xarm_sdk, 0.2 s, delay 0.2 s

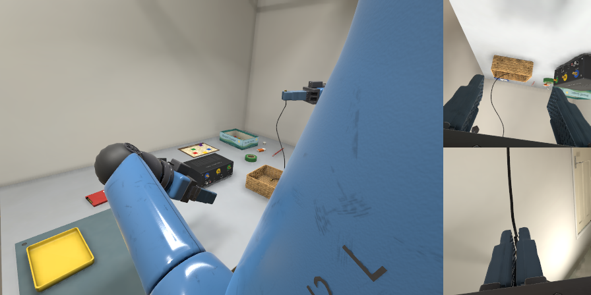R 472 -409 364, 71 70 -9, -70 71 0, 7. L 470 -17 150, 0 -82 -57, 100 0 0, 76. Base. Camera 126 295 447, 62 -70 -36, -73 -68 6
right.set_servo_cartesian([472.0, -408.9, 364.2, -179.1, 85.0, -134.6])
right.set_gripper_position(67)
left.set_servo_cartesian([470.4, -17.1, 149.9, -179.7, 55.1, 90.4])
left.set_gripper_position(684)
base.move(0.0, 0.0, 0.0)

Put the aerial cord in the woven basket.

right.set_servo_cartesian([488.0, -375.2, 301.1, -170.3, 84.6, -125.5])
right.set_gripper_position(0)
left.set_servo_cartesian([470.4, -16.9, 150.0, -179.7, 55.2, 90.4])
base.move(-0.1, 0.0, 0.0)
